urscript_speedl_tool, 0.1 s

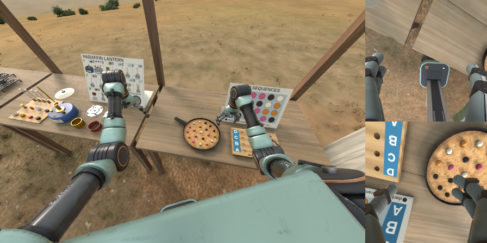R 275 611 466, 0 100 0, -99 0 -13, 89, tips 0 -56 146, 12 50 147, -12 50 147. L -282 526 447, 0 100 0, 97 0 24, 126, tips 0 75 145, 12 -74 147, -12 -74 147. Base. Camera 793, 0 79 61, 100 0 0

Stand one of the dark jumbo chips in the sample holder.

speedl(in_tool([-0.027, 0.016, 0.063, 0.07, 0.00, 0.19]), a=5) # right
rq_move(107) # right
set_thumb([0.000, 0.018, 0.000]) # right
set_index([0.000, -0.034, 0.000]) # right
set_middle([0.000, -0.034, 0.000]) # right
speedl(in_tool([0.000, 0.000, 0.000, 0.00, 0.00, 0.00]), a=5) # left
rq_move(0) # left
set_thumb([0.000, 0.000, 0.000]) # left
set_index([0.000, 0.000, 0.000]) # left
set_middle([0.000, 0.000, 0.000]) # left
set_base([0.000, 0.000, 0.00])
